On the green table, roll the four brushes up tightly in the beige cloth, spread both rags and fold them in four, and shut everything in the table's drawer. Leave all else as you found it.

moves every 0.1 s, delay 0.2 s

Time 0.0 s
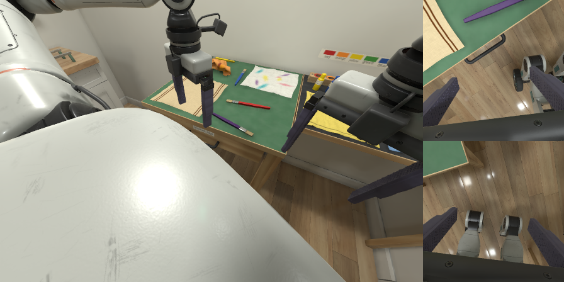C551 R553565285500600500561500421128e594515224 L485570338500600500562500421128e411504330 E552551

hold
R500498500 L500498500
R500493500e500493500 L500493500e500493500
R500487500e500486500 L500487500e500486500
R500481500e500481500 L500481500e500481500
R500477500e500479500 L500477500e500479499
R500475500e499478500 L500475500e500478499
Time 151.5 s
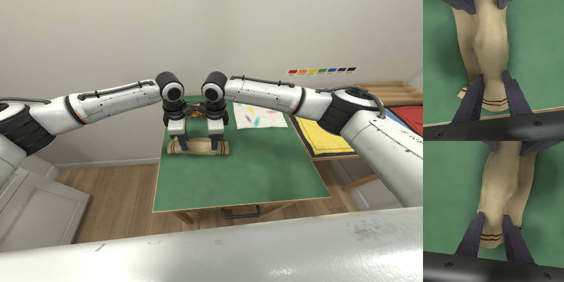C554 R502619332500600500494500600032e573551307 L472618331500600500507500400033e408547291 E494554

R502493475500500500496 L502492472
R502498477 L502497475499500500497
R501500487499500500497 L500500486
L500501496499500500497
R500501500499500500497 L500501500
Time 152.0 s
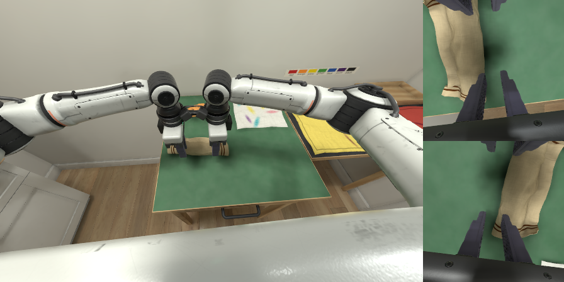C554 R503614320500600500494500600025e577550307 L473613318500600500507500400026e403545289 E494554

L500500500500500500497
R500500500500500500497 L500500500
L500500500500500500497
R500500500500500500497
L500500500500500500497
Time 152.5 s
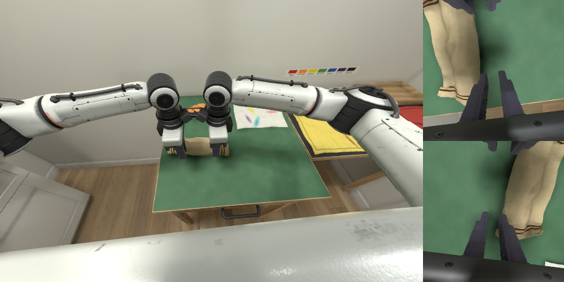C554 R503614320500600499494500600019e577551307 L473613318500600500507500400017e403545289 E494554

R500500500500500500497
L500500500500500500497
R500500500500500500497
L500500500500500500497
R500500500500500500497
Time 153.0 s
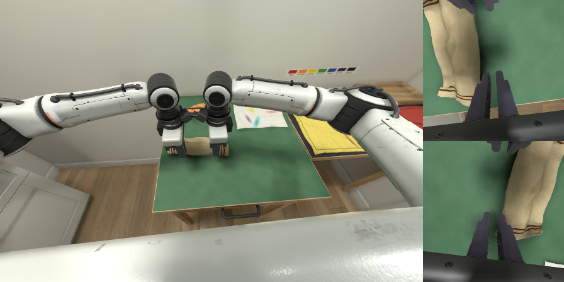C554 R503614320500600499494501600010e577551307 L473613318500600500507500400011e403545289 E494554

L500500500500500500497
R500500500500500500497
R498498502500500500540 L493496504501500500540
R495495505500500500540 L478489512503500500500
R492493508500500500540 L467485519504500500500
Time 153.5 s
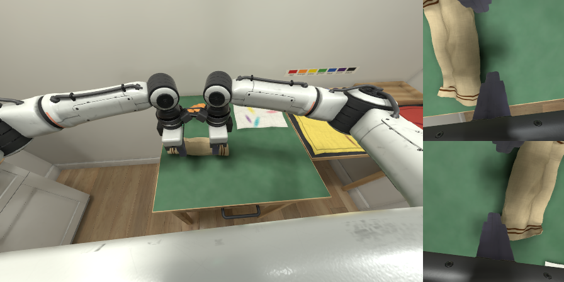C554 R503614320500600499494501600000e576550307 L472613318500600500507500400000e402544289 E494554

R491493509500499500540 L466484524504500501500
R490495510500499500540 L470486526504500501500
R489497510501500500540 L475489528504500501500
R488499510501500500540 L479491531505499501500
R487501510500500500540 L484493533505500500500
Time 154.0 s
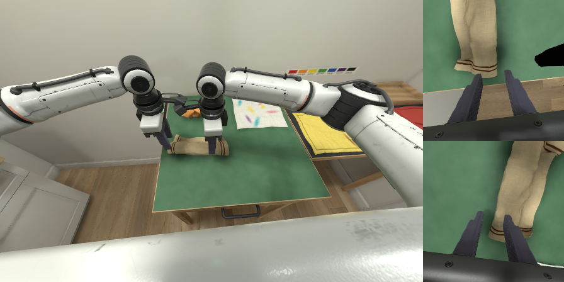C554 R498611325500600499493501600040e570548308 L456605330500600507507507401040e393540284 E494554

R486503511500500500527 L487495536504500500500
R485505511 L488496538504500501500e509494507
R484507510 L490496541505500501500
R482509510 L492497544505500501500
R484508509 L494499537505500500500
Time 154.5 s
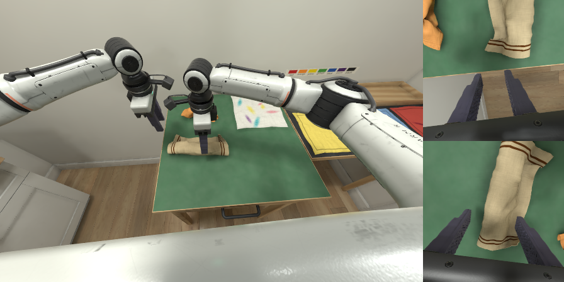C554 R490612331500600500493500600086e561549309 L448602350499599515507515401040e397537287 E494554

R492504505 L497500518
hold
hold
L500500500
R500502500 L498502497499500497540
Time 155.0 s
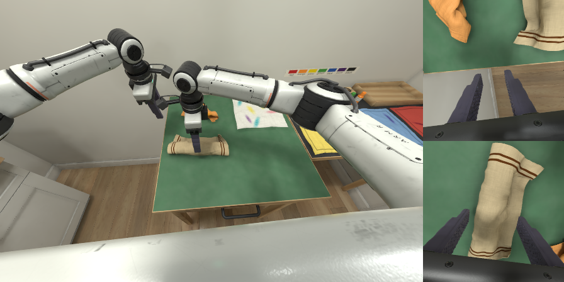C554 R485615334500600500493500600086e556549309 L446601362499598520507520402040e401538289 E494554

R500504499500501500500 L494505489499502490540
R500505498500502500500 L490508482498503484540
R500506498500502500500 L489508481498502482540
R500506498500502500500 L490508482498502482540
R500507498500502500500 L491509483498503482522
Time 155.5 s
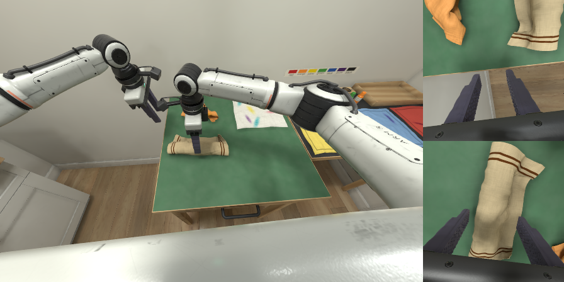C554 R485616333500600500495500600086e556550309 L443604356516597518507517402067e389543280 E494554

R500507499500502500500 L491509483498503482500
R500507500500502500500 L491508483498503482500
R501507500 L491508484498502482500e486510479
R500507500 L491508484498501482500
R500507500 L492508485498501482500
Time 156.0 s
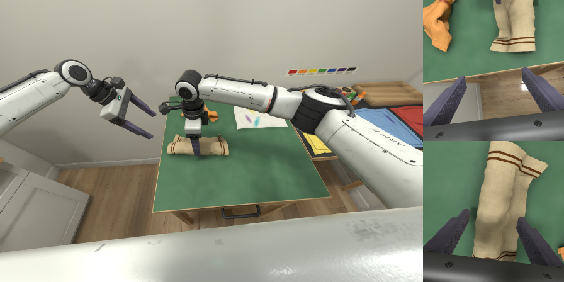C554 R485620333500600500498500600086e556552308 L438609347549586512507510401100e378550266 E494554

R500508499 L492509485498501483500
R500509500 L493509485498501483500
R500508500 L493508485498501483500
R500508500 L493509486498501483500
R500509500 L494509486498501483500
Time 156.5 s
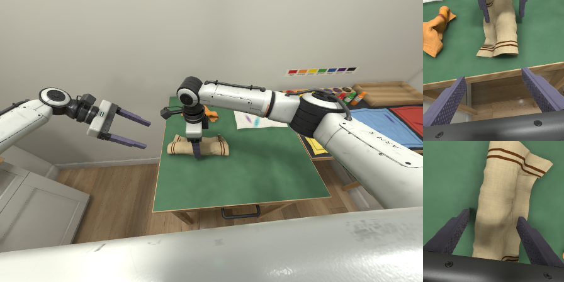C554 R485625332500600500499500600086e556555308 L433613338575566509508504400100e376558258 E494554

R500507500 L495507489499501486500
R500503500 L497503495499500493500
R500501500
hold
hold
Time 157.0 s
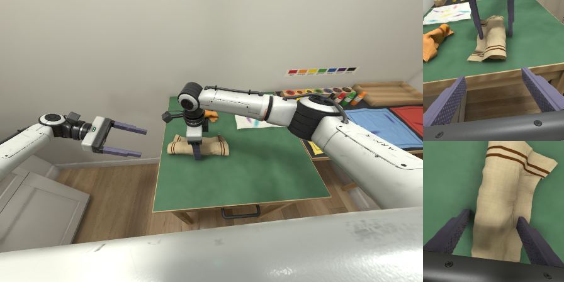C554 R485628332500600500498500600086e556556307 L430616333588547506507500400100e378564257 E494554

R500500500500501500496
hold
hold
hold
R500500500500500500496
hold
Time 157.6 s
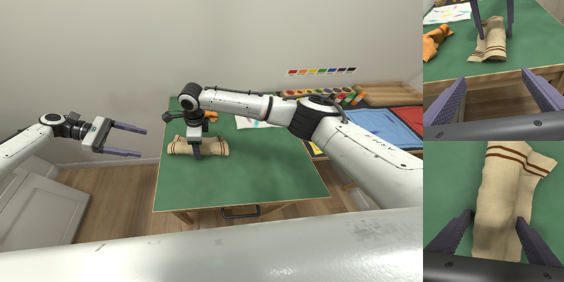C554 R485628332500600500499500600082e556556307 L430617333588547506507500400100e378564257 E494554

R500500500500500500496
hold
R500500500500500500496
hold
R500500500500500500496
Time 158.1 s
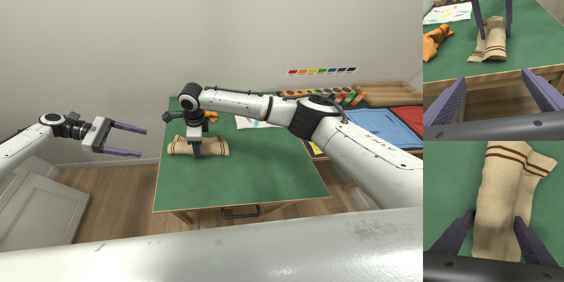C554 R485628332500600500499500600069e556556307 L430616333588547506507500400100e378564257 E494554

hold
R500500500500500500496
hold
R500500500500500500497
hold
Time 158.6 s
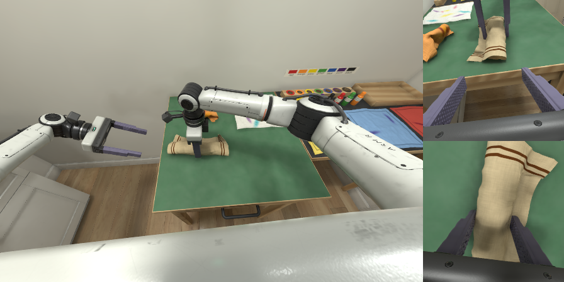C554 R485628332500600500499500600062e556556307 L430616333588547506507500400100e378564257 E494554

hold
R500500500500500500496
hold
R500500500500500500496
hold
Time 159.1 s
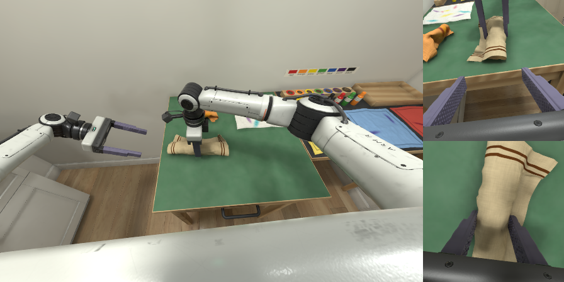C554 R485628332500600500499500600055e556556307 L430617333588547506507500400100e378564257 E494554

R500500500500500500496
hold
R500500500500500500496
hold
R500500500500500500496
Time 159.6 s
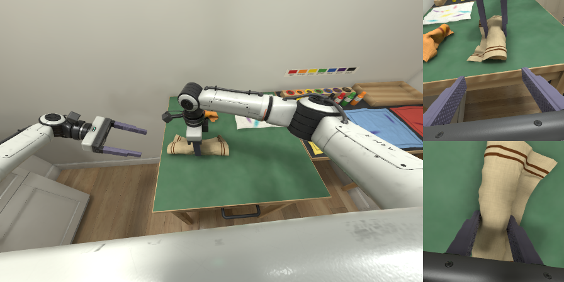C554 R485628332500600500499500600043e556556307 L430617333588547506507500400100e378564257 E494554

hold
R500500500500500499496
hold
R500500500500500500496
hold
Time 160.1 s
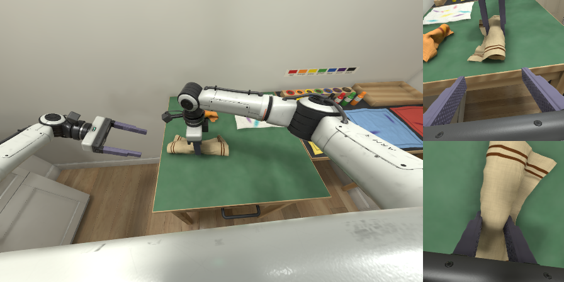C554 R485628332501600500499500600036e555556307 L430616333588547506507500400100e378564257 E494554

R500501501500500500496
hold
R500500500500500500496
hold
hold
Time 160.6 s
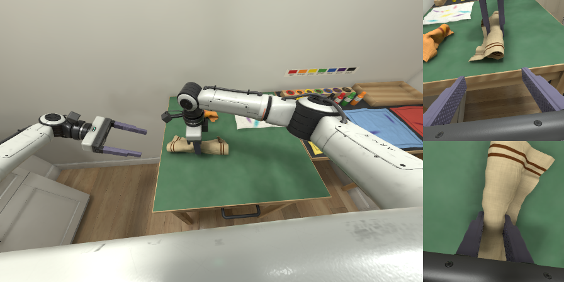C554 R485628333501600500499500600030e555556307 L430616333588547506507500400100e378564257 E494554

hold
hold
R500498500
R500496500
R500494500
R500495500500500500496
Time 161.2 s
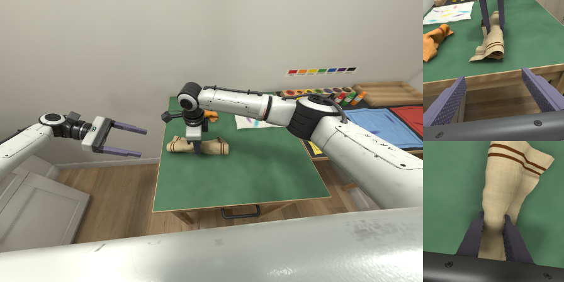C554 R485627332500600500499500600030e556555307 L430617333588547506507500400100e378564257 E494554

R500495500
R500494500500500500496
R500494500
R500494500500499500496
hold
